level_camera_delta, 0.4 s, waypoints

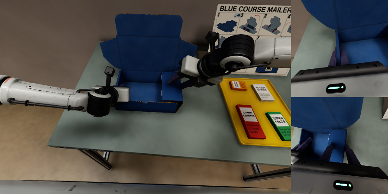R 126 406 364, -29 86 42, 94 35 -5, 50. L -116 473 407, 5 63 78, 100 0 -6, 9. Base. Head 2 54. Camera 497, 0 81 59, 100 0 0

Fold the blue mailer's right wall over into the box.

R488540524516504471479 L500509499503500500498 B500500500 E500499
